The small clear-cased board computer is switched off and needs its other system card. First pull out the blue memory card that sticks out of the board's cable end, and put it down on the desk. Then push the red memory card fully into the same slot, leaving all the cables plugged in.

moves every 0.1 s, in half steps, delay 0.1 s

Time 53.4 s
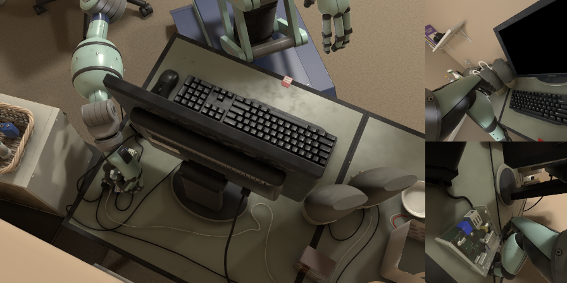C570 R438805327462579452590519460011t514529605i517565608m507545563r490542556e428763440 L554725394500600499467500594096t515512623i521394624m504394625r487393622e618691455

R498502504532504490500
R500502504531504488500
R500502506532502490500t502498501
R500500506530502490500
R500500506518502495500
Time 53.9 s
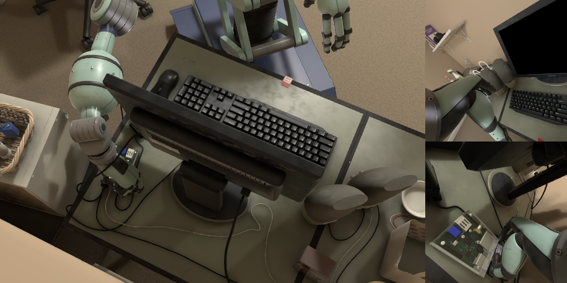C570 R438805328469592478590522464013t514528605i517566608m507545563r490542556e438754426 L554724394500600499467500594096t515512623i521394624m504394625r487393622e618691455

R500500508506500498500
Rt502500501
hold
hold
Rt501500501
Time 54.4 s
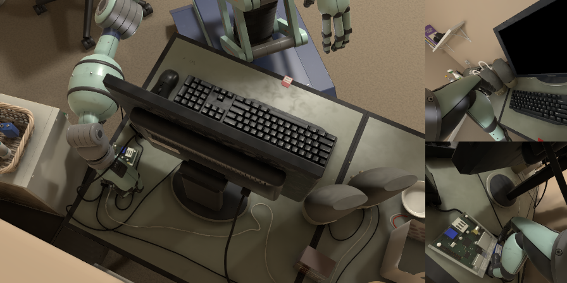C570 R438805328469593481591523465013t515527606i517566608m507545563r490542556e440753425 L554724394500600499467500594096t515512623i521394624m504394625r487393622e618691455

hold
R501502510
R503502512500498498500t501500500
hold
hold
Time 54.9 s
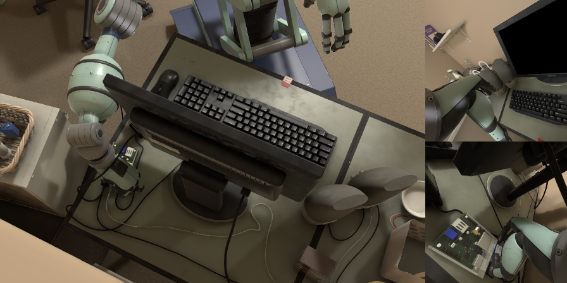C570 R439805329470593481591522466013t515527606i517566608m507545563r490542556e439754425 L554725394500600499467500594096t515512623i521394624m504394625r487393622e618691455

hold
Rt503500500i500496499m499499512r500498510
Ri501494499
Ri501495500
Ri500499500
Rt502503499i500498499m500500499
